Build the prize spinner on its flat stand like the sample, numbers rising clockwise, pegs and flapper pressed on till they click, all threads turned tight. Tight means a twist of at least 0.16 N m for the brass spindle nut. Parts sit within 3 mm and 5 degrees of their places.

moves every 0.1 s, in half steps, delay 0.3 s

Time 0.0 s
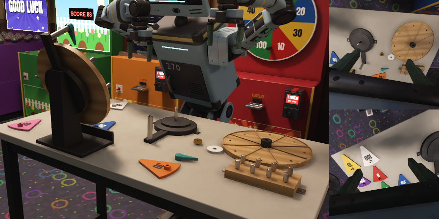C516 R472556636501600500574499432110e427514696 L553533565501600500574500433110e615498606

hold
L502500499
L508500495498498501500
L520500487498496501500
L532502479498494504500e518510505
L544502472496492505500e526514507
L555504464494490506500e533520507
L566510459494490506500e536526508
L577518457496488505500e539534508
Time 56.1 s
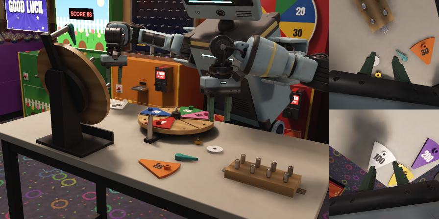C516 R444588640500600500409500459041e458535715 L540582498503600491403501478040e616543504

R502532499 L408554455505500504500e404510525
R500514500 L416548459505500504500
L428544466504500502500
R500500500 L445532474502500503500
L465520483
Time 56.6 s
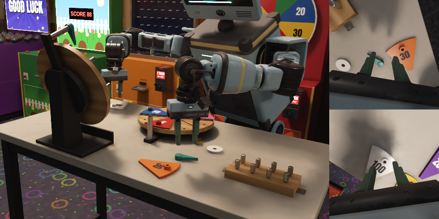C516 R445603640500600500409501459041e457540715 L515597486501600498403501478040e591548508

L482508490
hold
L499500498500500500500
hold
hold
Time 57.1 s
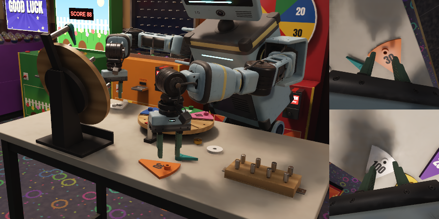C516 R445603640500600500409500459041e457540715 L504603481500600500403500478040e573550516

hold
hold
Re497494499
R499500498
hold
hold
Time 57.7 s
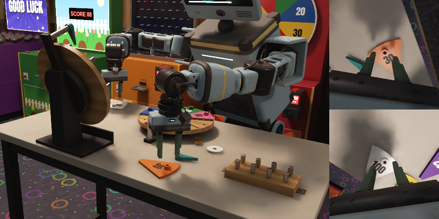C516 R445603640500600500409500459041e457540715 L504603481500600500403500478040e572550516

hold
R498512501
R498526501
R498532501499500498500
R500532500
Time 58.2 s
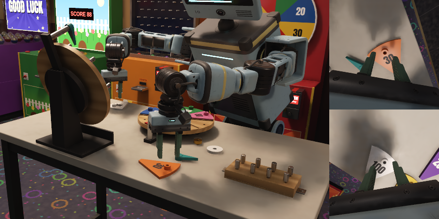C516 R444603640500600500409500459041e457540715 L504603481500600500403500478040e572550517

R500530500
R500524500500500500460
R500512500
hold
R500500500
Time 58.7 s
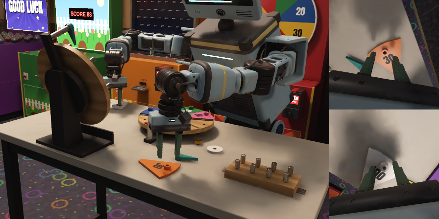C516 R444611640501600500409501459041e457542714 L504603481500600500403500478040e572550517

R502498499500498500500
R506480494500494500500
R516462485500490500500
R544456464500480500500e489476472
R570460442500470500500e485472448
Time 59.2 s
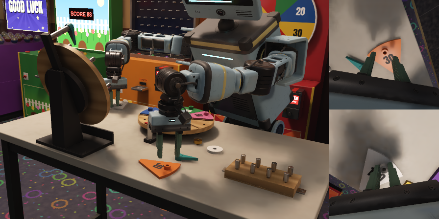C516 R444612640501600500409501458019e457543714 L504603481500600500403500478040e572550517

R586466427500464500500e481474431
R593468420500462500500e481474417
R596470420500462500500e485474404
R594470421500462500500e493470397
R596470420499462498500
